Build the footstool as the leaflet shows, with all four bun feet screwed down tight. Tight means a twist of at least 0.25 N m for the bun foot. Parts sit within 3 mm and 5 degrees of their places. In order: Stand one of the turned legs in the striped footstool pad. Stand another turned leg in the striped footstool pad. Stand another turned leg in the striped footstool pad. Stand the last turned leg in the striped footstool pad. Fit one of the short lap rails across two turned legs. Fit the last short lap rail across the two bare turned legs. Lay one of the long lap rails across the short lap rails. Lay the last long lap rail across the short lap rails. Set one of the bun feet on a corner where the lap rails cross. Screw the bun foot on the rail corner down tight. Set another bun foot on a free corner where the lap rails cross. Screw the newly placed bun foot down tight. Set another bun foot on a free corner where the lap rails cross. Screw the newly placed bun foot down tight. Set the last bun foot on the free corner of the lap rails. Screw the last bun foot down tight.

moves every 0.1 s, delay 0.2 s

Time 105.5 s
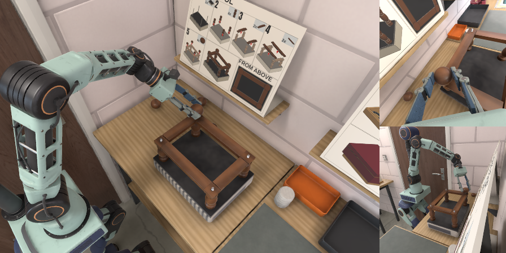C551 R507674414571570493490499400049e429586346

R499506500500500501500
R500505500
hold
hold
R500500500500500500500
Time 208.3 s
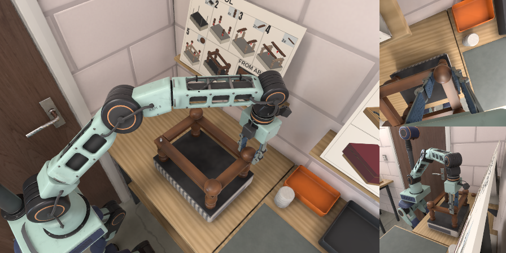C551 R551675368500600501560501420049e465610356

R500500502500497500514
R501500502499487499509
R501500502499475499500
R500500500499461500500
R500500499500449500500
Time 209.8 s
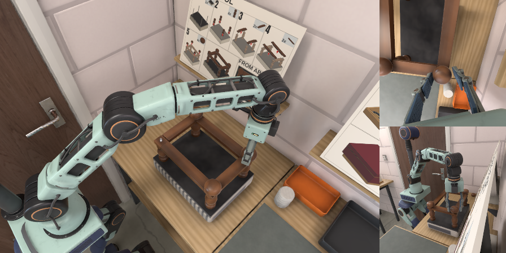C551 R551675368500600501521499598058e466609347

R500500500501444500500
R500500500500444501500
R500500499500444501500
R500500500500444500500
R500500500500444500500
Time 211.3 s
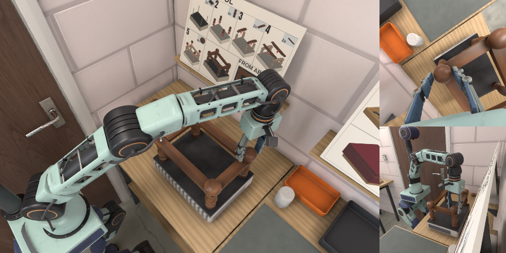C551 R551675368500600500407500463055e469610338

R500499500500550499490
R500499500499556499490
R500499500499556500490
R500499500500557500500
R499499500499556499500
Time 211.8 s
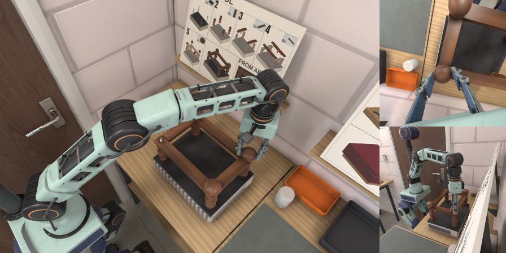C551 R551675368500600499415500552049e468609342

R499500500499556499500
R499500501499557499500
R499500501499556500500
R499500501499556500500
R499500501499557500500
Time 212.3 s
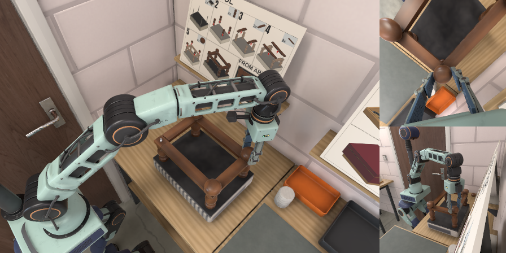C551 R552675368499600500505500600049e467609346

R499500501499556500500
R499500502499556500500
R499500502498556500500
R499500502499556500500
R499500502499556500500
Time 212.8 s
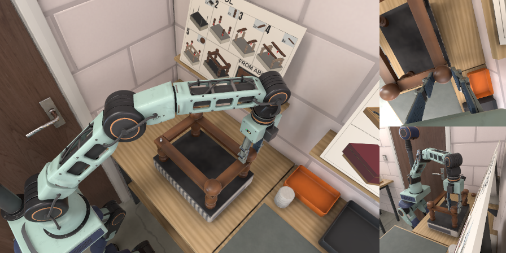C551 R551675368500600501590500543049e466609350

R499500502499556500500
R500500502500556500500
R500500502500557500500
R500500502500552500500
R500500502500532500500
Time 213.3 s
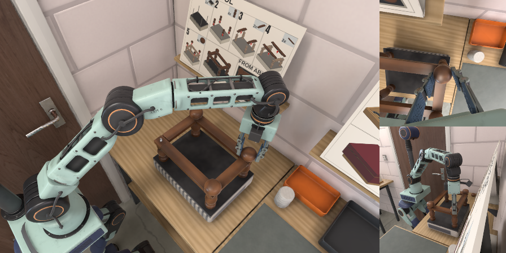C551 R551675368500600501581501441049e465610354

R500500502500512500500
hold
hold
R500500500500500500500
hold
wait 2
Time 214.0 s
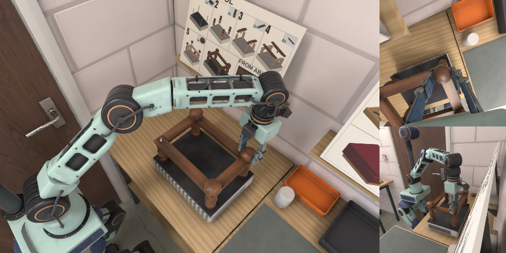C551 R551675368500600501560501420049e465610356

R500500501499487499514
R500500502499473499509
R500500502499460500500
R501500500500450500500
R500500499501446500500
R500499499501444500500
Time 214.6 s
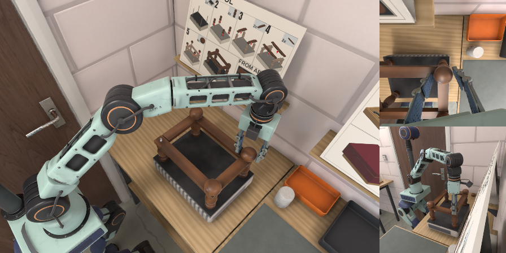C551 R551675368501600500594499465058e465610354

R500499500500444500500
R500500500500443500500
R500501500500444501500
R500500500501444501500
R500500500501444501500
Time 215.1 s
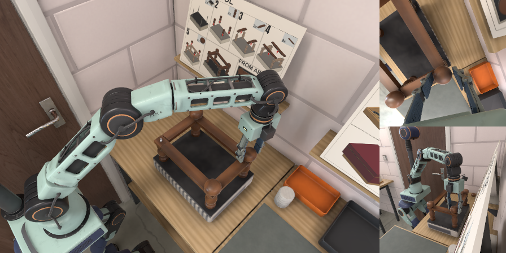C551 R551675368501600500575499566058e465608349

R500500500501444500500
R500500500500444500500
R500500500500444500500
R500500500500444501500
R500500500500444501500
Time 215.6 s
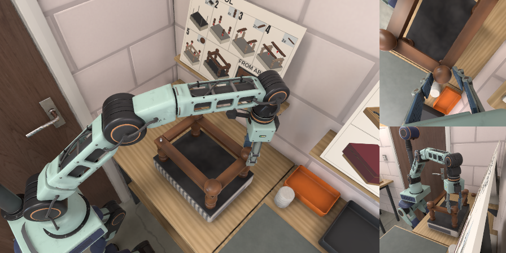C551 R551675368500600501478499598058e467609345

R500500500501444500500
R500500500501444500500
R500500500500444501500
R500501500500443501500
R500500500501443500500
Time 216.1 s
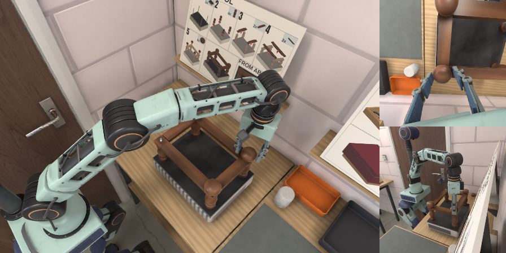C551 R551675368499600500404499528058e469610341

R500499500501448500500
R500500500500468500500
hold
R500500500500499500500
hold
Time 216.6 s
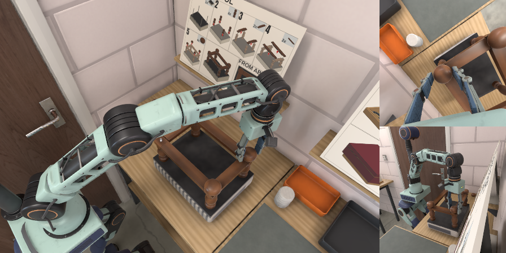C551 R551675368499600499410499457058e469610339

R500500500500502500460
R500500500500512499460
R500500500500524498460
R500500501500539499460
R500500501500550499490
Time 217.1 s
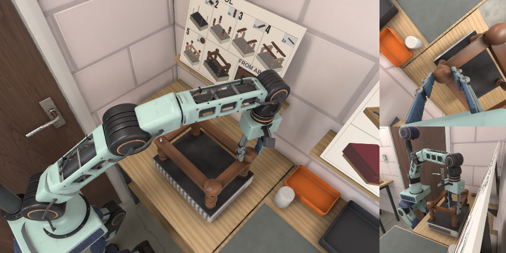C551 R551675368500600499403500475050e468609339

R500500501499556499490
R500500501499557500490
R500500501500557499500
R499500501500556499500
R499500501499555499500
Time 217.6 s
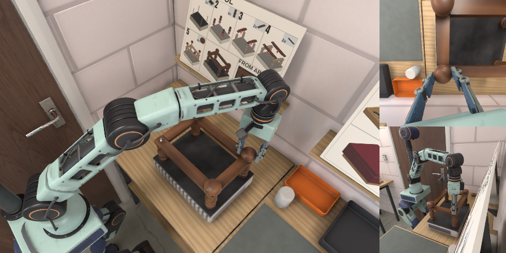C551 R551675368500600499428500570049e468609344

R499500501499556500500
R499500501499556500500
R499500501498556500500
R499500501498556500500
R499500501498556500500
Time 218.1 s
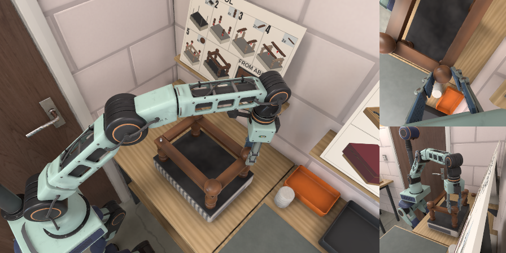C551 R551675368499600501526500596049e467610347

R499500501498557500500
R499500502499557500500
R499500502499556500500
R499500502499556500500
R499500502499556500500
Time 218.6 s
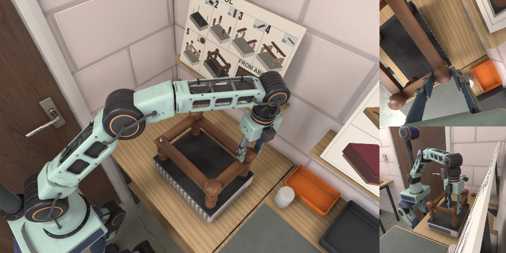C551 R551675368499600501597500523049e466610352

R500500502499556500500
R500500502500556500500
R500500502500552500500
R500500502500533500500
hold
